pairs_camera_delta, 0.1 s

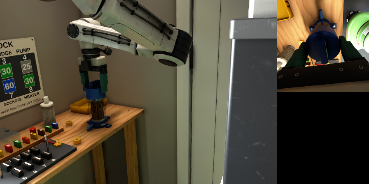R -168 -14 934, 5 95 29, 88 9 -46, 77. Base. Camera 405, -5 -95 -29

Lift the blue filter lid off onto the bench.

position x=+0 y=-2 z=-1 rotation rx=-0.5 ry=-8.8 rz=-2.7 grip=-10 | base forward=+0 left=+0 turn_left=+0.0
